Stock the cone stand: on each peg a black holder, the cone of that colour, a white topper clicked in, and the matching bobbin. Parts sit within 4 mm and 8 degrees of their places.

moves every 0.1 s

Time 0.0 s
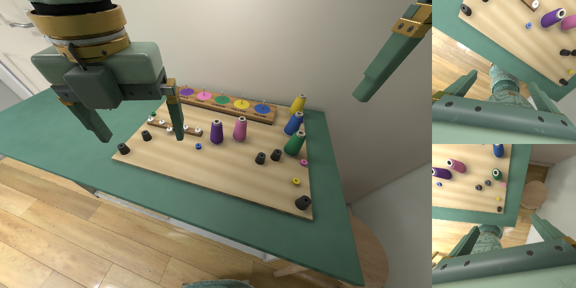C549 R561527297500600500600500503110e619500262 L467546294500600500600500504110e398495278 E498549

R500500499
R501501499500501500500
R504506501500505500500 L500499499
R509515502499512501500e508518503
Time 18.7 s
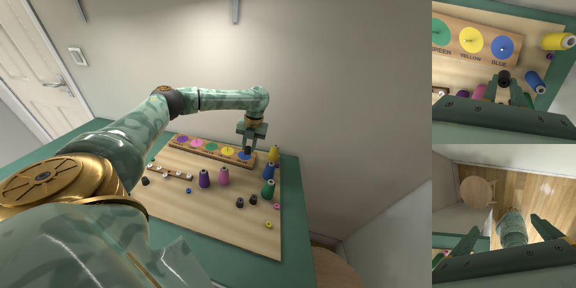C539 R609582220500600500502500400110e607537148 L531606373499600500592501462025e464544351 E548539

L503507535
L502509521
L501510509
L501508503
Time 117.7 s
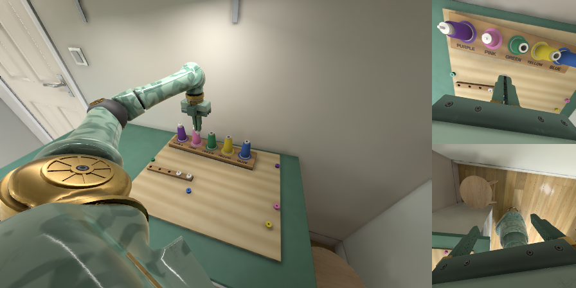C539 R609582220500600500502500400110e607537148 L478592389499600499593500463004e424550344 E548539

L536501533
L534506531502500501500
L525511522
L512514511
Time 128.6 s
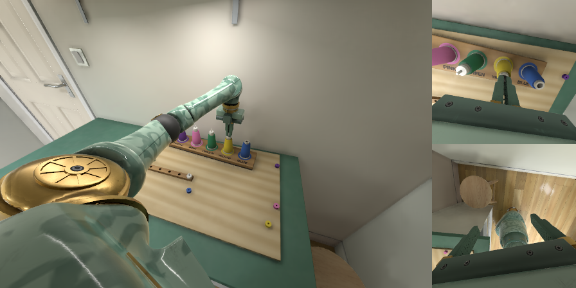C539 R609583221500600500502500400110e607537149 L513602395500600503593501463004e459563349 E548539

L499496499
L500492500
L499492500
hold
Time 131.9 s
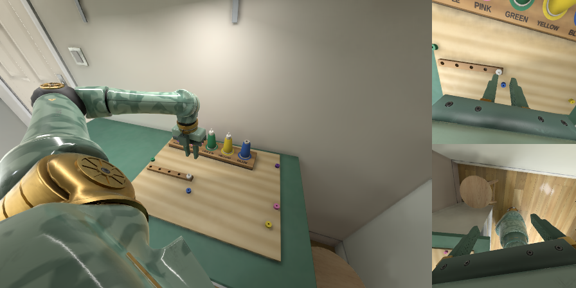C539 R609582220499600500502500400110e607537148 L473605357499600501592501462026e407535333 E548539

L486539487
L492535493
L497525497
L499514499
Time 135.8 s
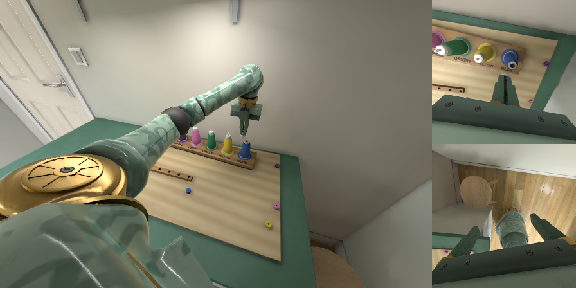C539 R609582220500600500502500400110e607537148 L528592384499600500593501463004e470558348 E548539

L516515506
L504512502
L500506500
hold
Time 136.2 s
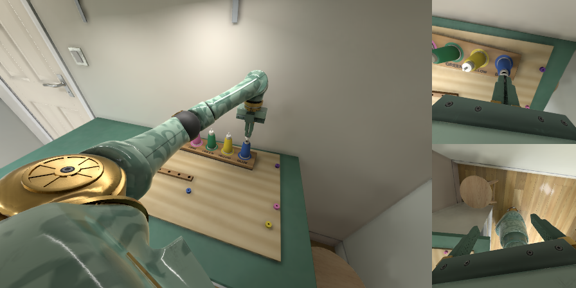C539 R609582220500600500502500400110e607537148 L533597386499600501593501463004e475560347 E548539

hold
hold
L499500500
hold
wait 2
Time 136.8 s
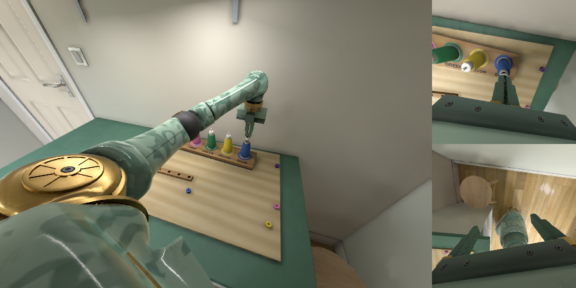C539 R609582220499600500502500400110e607537148 L533597386499600501593501463004e475560347 E548539

L499502499
L499504499
L499506500
L499507500
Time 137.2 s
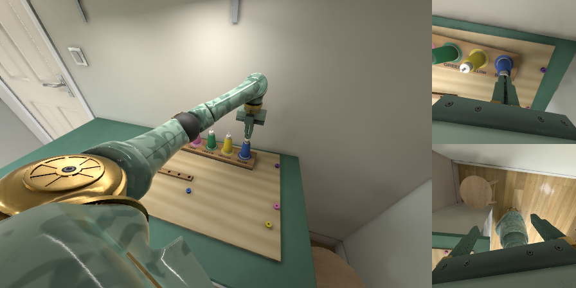C539 R609582220499600500502500400110e607537148 L532599386499600501593501463004e475561346 E548539

L499509499
L500510499
L500513500
L500516499
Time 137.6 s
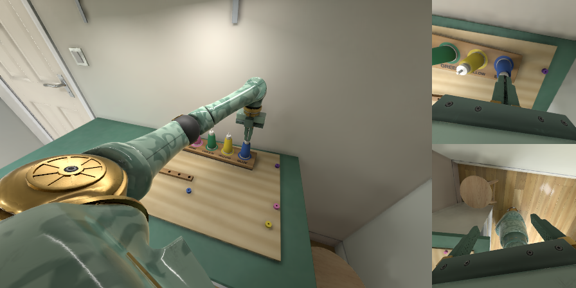C539 R609582220500600500502500400110e607537148 L533602386500600501593501463004e475563346 E548539

L499518499
hold
L499507500
L499496500
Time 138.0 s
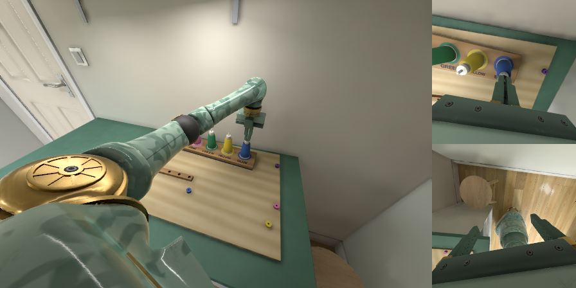C539 R609583220499600500502500400110e607537148 L532602386500600501593501463004e474563346 E548539

L499493500
L500492499
hold
hold
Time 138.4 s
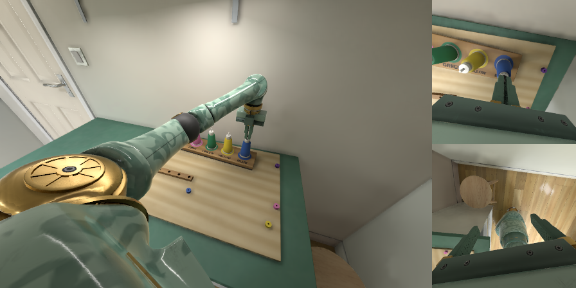C539 R609582220500600500502500400110e607537148 L532600386499600501593501463004e475562346 E548539

hold
hold
L499499499
L499501499
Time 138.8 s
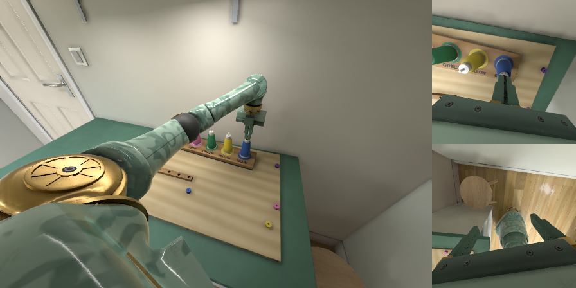C539 R609582220500600500502500400110e607537148 L532600385499600501593501463004e474562346 E548539

L499507501
L500508501
L500504500
hold
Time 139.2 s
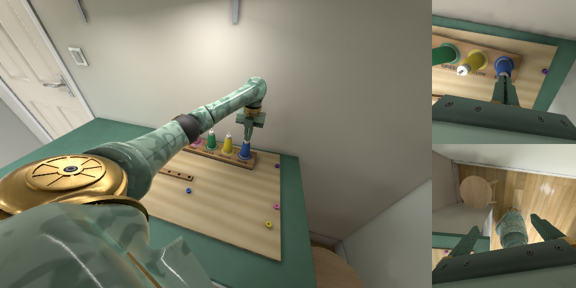C539 R609582220500600500502500400110e607537148 L532602386499600501593501463004e474563346 E548539

hold
L500502500499500500529
hold
hold
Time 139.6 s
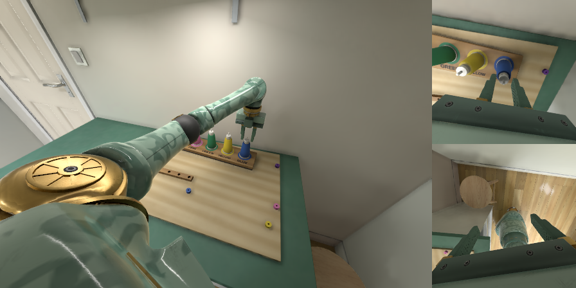C539 R609582220499600500502500400110e607537148 L532602386499600501593501463033e474563346 E548539

hold
L499498499
L499492499501500500500
L501484499
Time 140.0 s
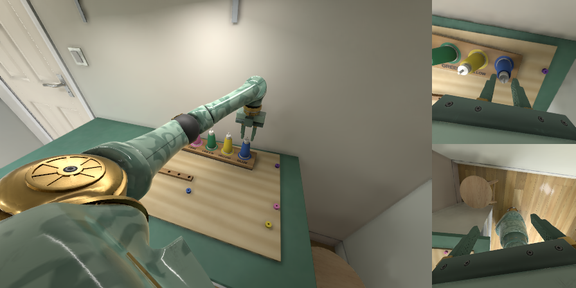C539 R609582220499600500502500400110e607537148 L532600386500600501593501463033e474562346 E548539

L509477497502500499500
L518474493503500499500
L530484488503500499500
L540498485503500499500
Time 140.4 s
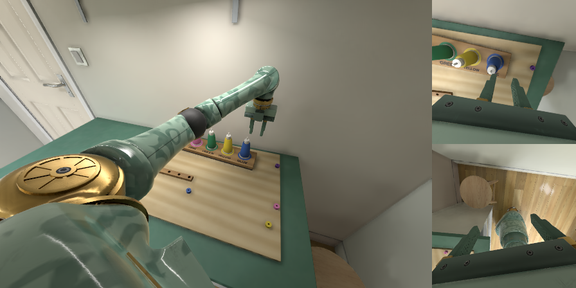C539 R609582220500600500502500400110e607537148 L542593382501600505593501463033e480557346 E548539

L544510484503500499500
L544515483503500498500
L539522484504501498500
L535530487504500498500
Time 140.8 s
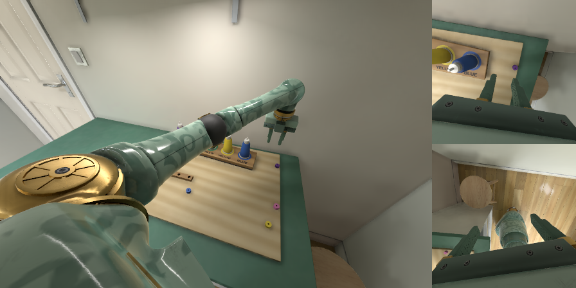C539 R609582220500600500502500400110e607537148 L561600376503599510593501462033e494559339 E548539

L528538490503500498500
L521542492503500498500
L513544495504500498500
L507543498504500498500
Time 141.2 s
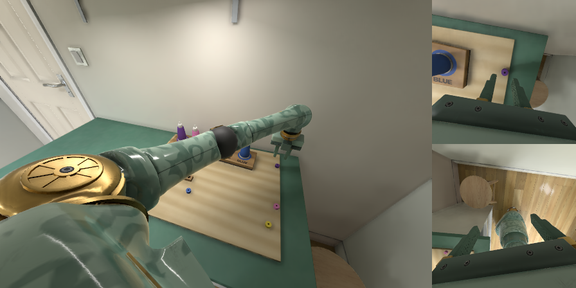C539 R609582220500600500502500400110e607537148 L569618373505599515593501462033e502564333 E548539

L503534500
L500522500
L499512500501500500500
hold
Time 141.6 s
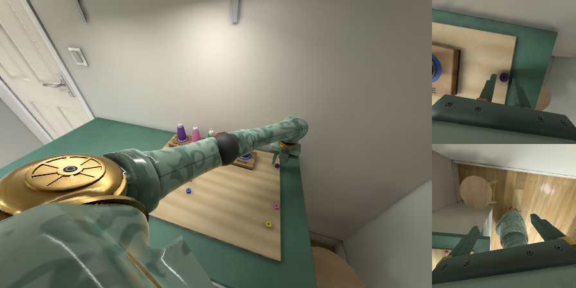C539 R609582220500600500502500400110e607537148 L569627373506598516593501462033e503568330 E548539

hold
hold
L499503500500500500494
L500507500
L500509500
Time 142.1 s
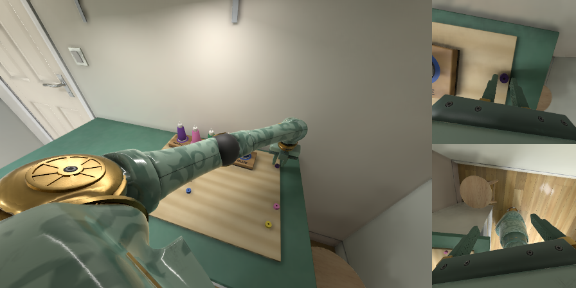C539 R609582220499600500502500400110e607537148 L569628373506598516593501462027e503568329 E548539

L500508500
hold
hold
hold
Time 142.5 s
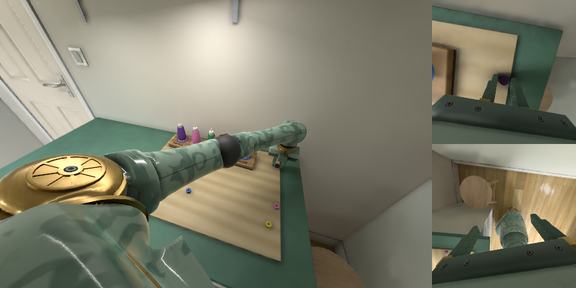C539 R609582220499600500502500400110e607537148 L570631373506598517593501462027e504568329 E548539

L499500500500500500494
hold
L500500500500500500494
hold
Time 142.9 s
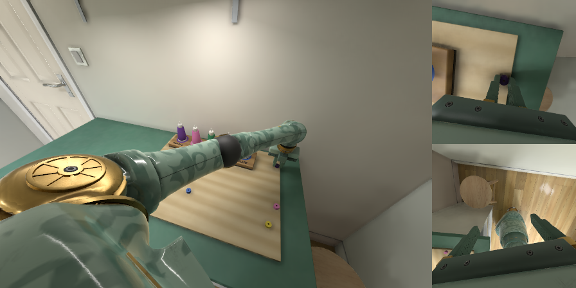C539 R609582220500600500502500400110e607537148 L570631373506598516593501462018e504568329 E548539

L500499499500500500494
hold
L499496500
L499489500
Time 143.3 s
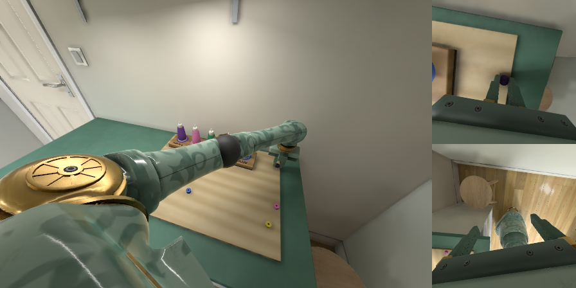C539 R609582220499600500502500400110e607537148 L569630373506598516593501462018e504568329 E548539

L498478501
L494465502
L488457504
L480455508
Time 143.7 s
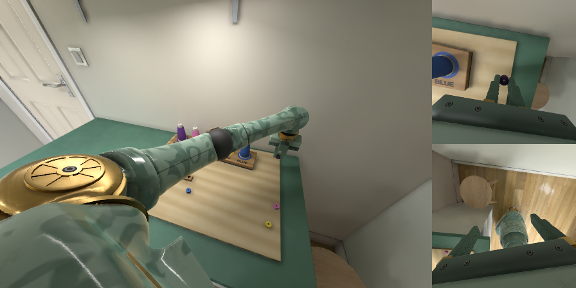C539 R609582220499600500502500400110e607537148 L566614374506598517593501462018e499566334 E548539

L472458511
L466463513
L462469515
L458474517
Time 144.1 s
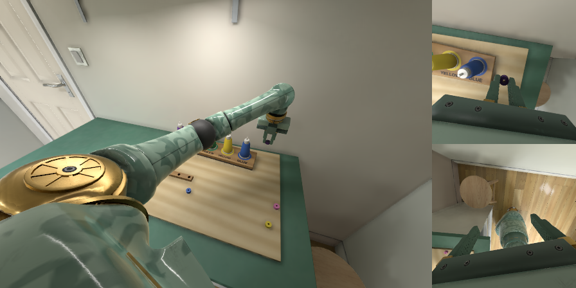C539 R609582220499600500502500400110e607537148 L553601379506598517593501463018e486564341 E548539

L455478518
L454481518
L453484518
L453487518
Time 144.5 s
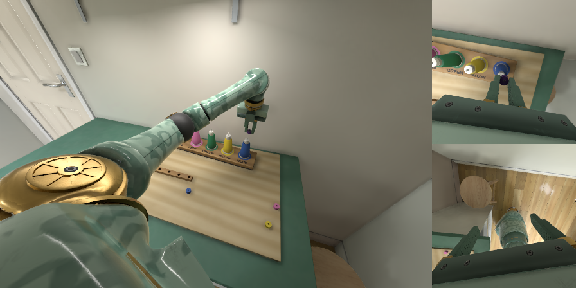C539 R609582220499600500502500400110e607537148 L531592388505598517593501463018e470562347 E548539

L452490519
L452492519
L452493518
L452494518
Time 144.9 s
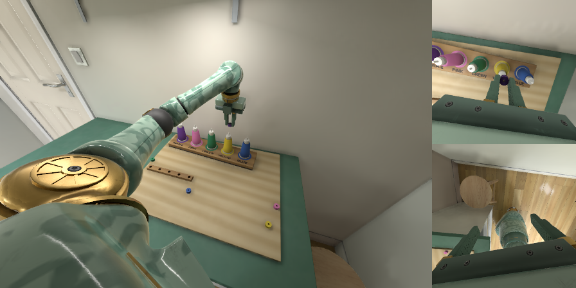C539 R609582220499600500502500400110e607537148 L510588396505599516593502463018e454559349 E548539

L452495518
L452496519
L451497519
L451499518
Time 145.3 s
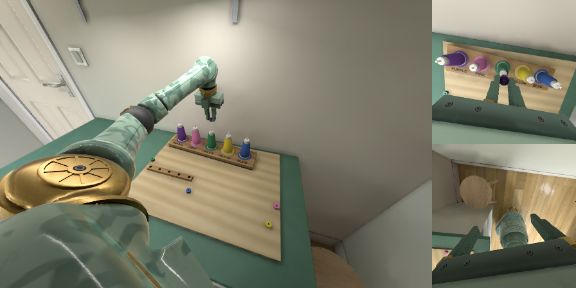C539 R609582220499600500502500400110e607537148 L489587404505599516593502462018e440557348 E548539

L452499518
L452500518
L452501518
L452503518
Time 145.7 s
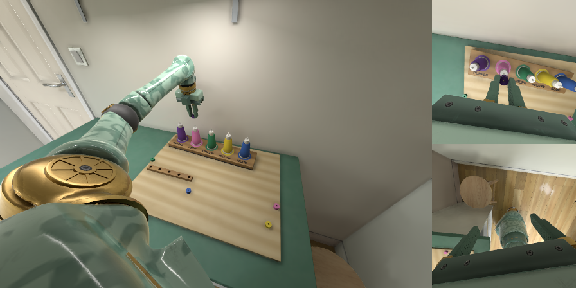C539 R609582220499600500502500400110e607537148 L469587412504599516593502462018e430554346 E548539

L454505518
L456509516
L466511512
L482512507
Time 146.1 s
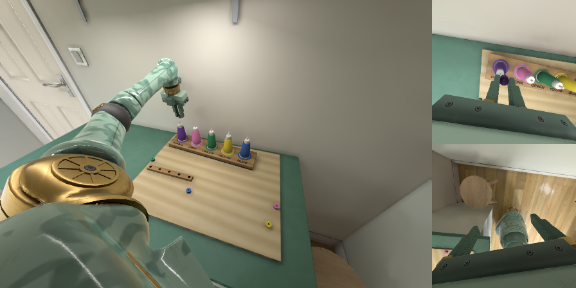C539 R609582220500600500502500400110e607537148 L452591418504599516593502462018e425553344 E548539

L493511503
L499508500
L500505499
L500503500
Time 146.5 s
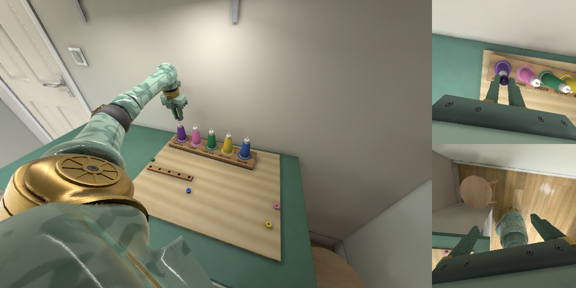C539 R609582220500600500502500400110e607537148 L451594419504599516593503462018e425554343 E548539

hold
hold
L500500499
hold
hold
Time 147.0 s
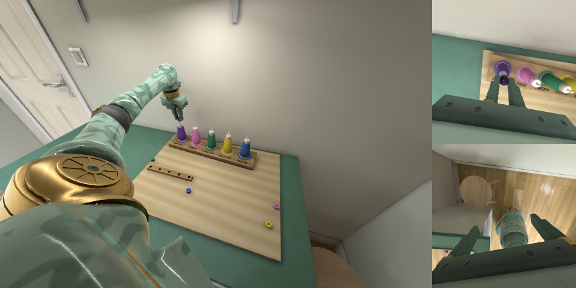C539 R609582220500600500502500400110e607537148 L451595419504599516593503462018e424554343 E548539

hold
L499501499
L498504498499500500500
L498506498
L499506499
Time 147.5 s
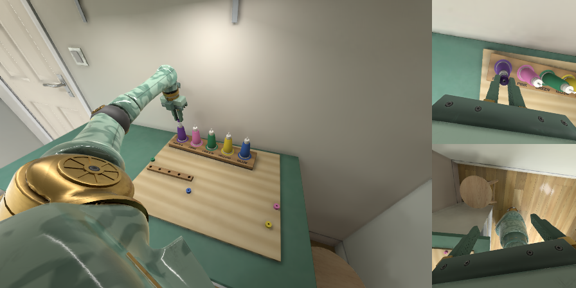C539 R609582220500600500502500400110e607537148 L451597418504599515593502462018e424554343 E548539

L500507500
L500510500
L499511500
L499506500
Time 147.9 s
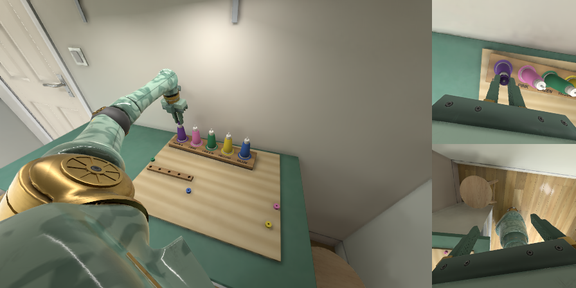C539 R609582220499600500502500400110e607537148 L451600418504599515593502462018e424555343 E548539

hold
hold
hold
L500500500500500500515
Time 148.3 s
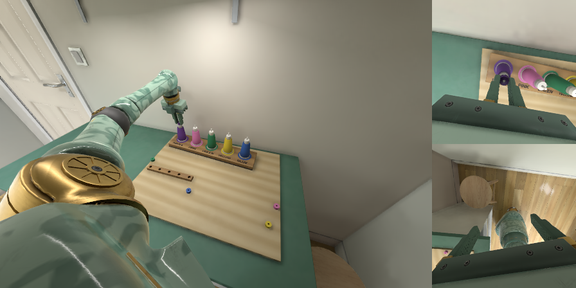C539 R609582220500600500502500400110e607537148 L451600418504599515593502462018e424555343 E548539

hold
L500500500
hold
L500498500
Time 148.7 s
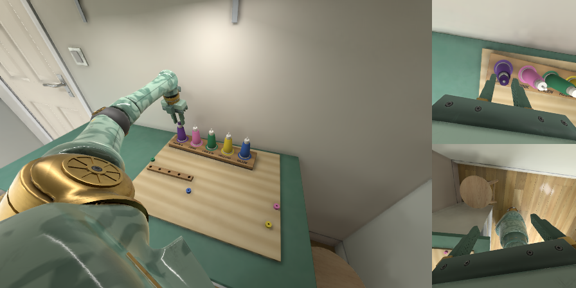C539 R609582220500600500502500400110e607537148 L451600418504599515593502462033e424555343 E548539

L499493499
L497488496
L486487485499500500500
L474490473497500501500
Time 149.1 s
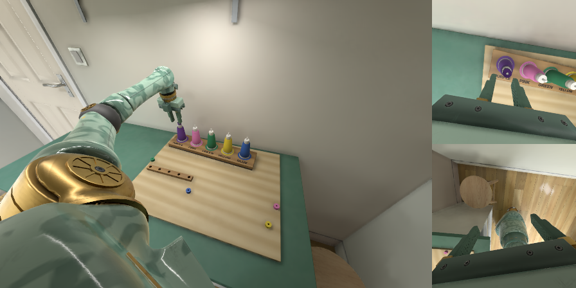C539 R609582220499600500502500400110e607537148 L447596414503599514593502462033e419552341 E548539

L468494465497500501500
L469499463497500501500
L470505462496500501500
L469511463496500500500
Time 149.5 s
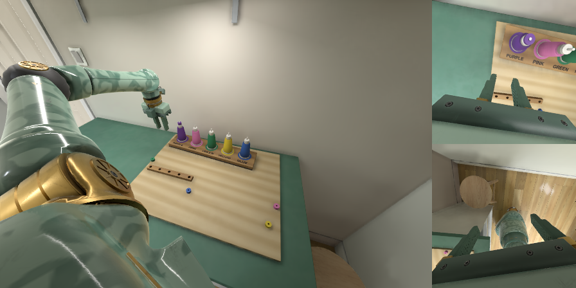C539 R609582220499600500502500400110e607537148 L434598398501600509592502462033e405526331 E548539

L469518465496500500500
L471525468496500501500
L477533473496500501500
L482539479496500502500
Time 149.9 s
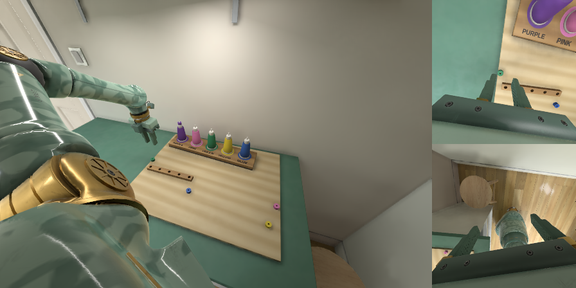C539 R609582220499600500502500400110e607537148 L422610385500600504592501462033e402518325 E548539

L489542486496500502500
L493541492497500501500
L497532496
L499520498499500501500
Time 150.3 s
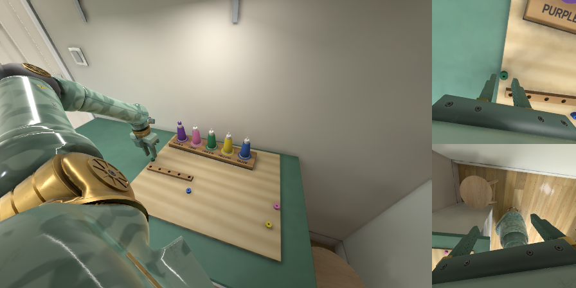C539 R609582220500600500502500400110e607537148 L420626382499600500592501462033e403525328 E548539

L500509499
hold
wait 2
L500503500500500500494
L500507500
